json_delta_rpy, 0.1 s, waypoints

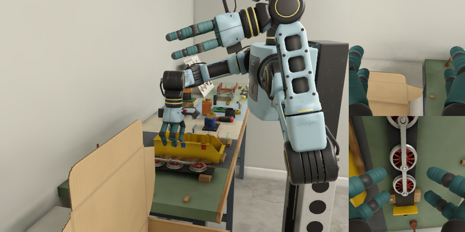R 392 84 969, 3 7 -100, 20 98 8, 47, tips 19 -31 115, 19 31 115, -19 31 115, -19 -31 115. L 338 400 1325, 95 -8 -29, -10 -99 -4, 112, tips 19 66 131, 19 -66 131, -19 -66 131, -19 66 131. Base. Camera 289 1081 1366, 9 -95 -28, -100 -9 -1

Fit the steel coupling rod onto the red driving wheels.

{"right": {"position": {"x": -87.5, "y": 20.6, "z": 81.3}, "rotation": {"roll": 11.7, "pitch": -3.4, "yaw": -0.5}, "thumb": {"thumb_x": 0.0, "thumb_y": -0.4, "thumb_z": 0.1}, "index": {"index_x": 0.0, "index_y": 0.5, "index_z": 0.1}, "middle": {"middle_x": 0.0, "middle_y": 0.5, "middle_z": 0.1}, "ring": {"ring_x": 0.0, "ring_y": -0.4, "ring_z": 0.0}}, "left": {"position": {"x": 0.1, "y": -0.3, "z": 0.1}, "rotation": {"roll": 0.1, "pitch": 0.0, "yaw": 0.0}}, "base": {"forward": 0.2, "left": 0.4, "turn_left": 0.0}}
